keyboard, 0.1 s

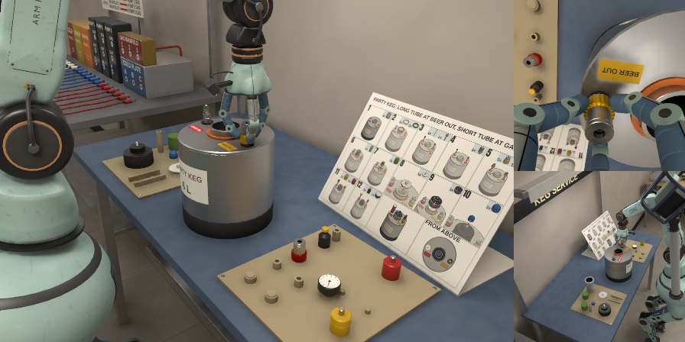R -18 328 863, 0 100 1, -25 -1 97, 25, tips 0 -20 146, 18 10 146, -18 11 146. Base. Camera 556, 0 43 90, 100 -1 0

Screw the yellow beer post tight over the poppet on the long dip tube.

> a1 e12 x14
